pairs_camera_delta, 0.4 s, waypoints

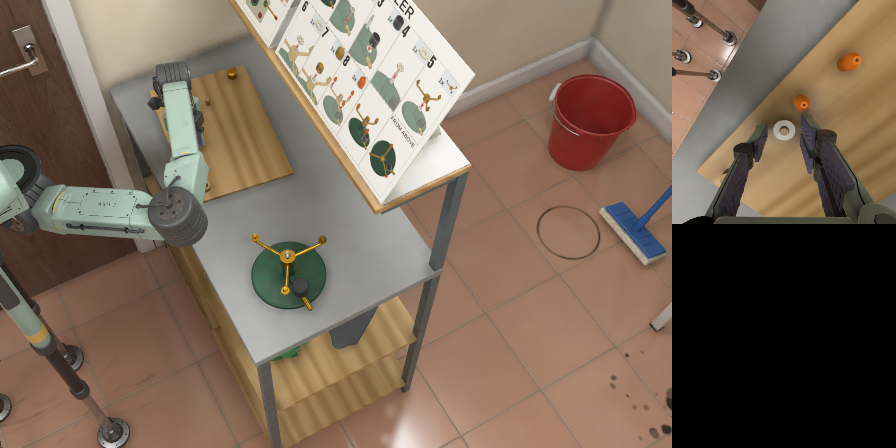R -357 -191 1951, -1 52 85, 39 -78 49, 42. Base. Camera 1601, 2 -53 -85

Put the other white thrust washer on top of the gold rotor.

position x=+1 y=+1 z=+3 rotation rx=+0.1 ry=+0.0 rz=+0.0 grip=-20 | base forward=+0 left=+0 turn_left=+0.0
